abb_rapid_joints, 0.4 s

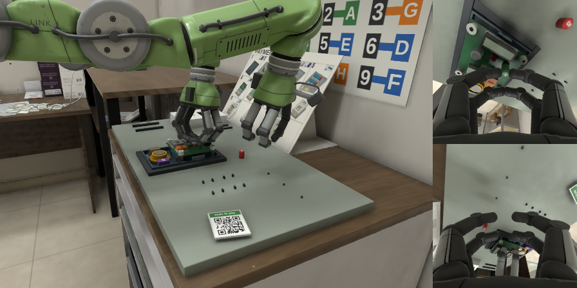R joints 6 22 52 29 133 143 -92, 593 -211 964, -11 16 -98, -84 -55 0, 21, tips 18 -19 130, 18 18 130, -18 19 131, -18 -19 131. L joints -29 13 51 38 137 139 -77, 487 -80 926, -17 -10 -98, 55 -83 -1, 9, tips 18 13 130, 18 -12 131, -18 -6 130, -18 6 131. Torso joints 757. Base. Camera 272 -703 1184, 37 85 -36, 92 -40 1
T_ROB_R: MoveAbsJ [5.6,21.9,52.4,29.2,133.1,142.8,-92.4], vmax, fine, tool0;
T_ROB_R: g_MoveTo 21.1;
T_ROB_R: Set_thumb [18.4,-18.7,130.3];
T_ROB_R: Set_index [18.4,18.4,130.4];
T_ROB_R: Set_middle [-18.4,19.0,130.8];
T_ROB_R: Set_ring [-18.4,-18.6,130.6];
T_ROB_L: MoveAbsJ [-29.4,13.4,51.4,38.3,137.1,138.7,-77.4], vmax, fine, tool0;
T_ROB_L: g_MoveTo 8.6;
T_ROB_L: Set_thumb [17.9,12.5,130.3];
T_ROB_L: Set_index [18.4,-12.0,130.6];
T_ROB_L: Set_middle [-18.4,-5.7,130.5];
T_ROB_L: Set_ring [-18.4,5.6,130.6];
Set_torso [757.3];
Set_base [0.0,0.0,0.0];

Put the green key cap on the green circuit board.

T_ROB_R: g_MoveTo 20.7;
T_ROB_R: Set_thumb [18.4,-19.1,130.5];
T_ROB_R: Set_index [18.4,18.1,130.3];
T_ROB_R: Set_middle [-18.4,19.1,130.7];
T_ROB_R: Set_ring [-18.4,-18.7,130.6];
T_ROB_L: MoveAbsJ [-29.4,13.7,50.6,38.3,137.7,138.0,-77.0], vmax, fine, tool0;
T_ROB_L: g_MoveTo 11.7;
T_ROB_L: Set_thumb [17.9,13.7,130.3];
T_ROB_L: Set_index [18.4,-14.2,131.0];
T_ROB_L: Set_middle [-18.4,-6.7,130.5];
T_ROB_L: Set_ring [-18.4,6.7,130.6];
Set_base [0.0,-0.1,0.0];
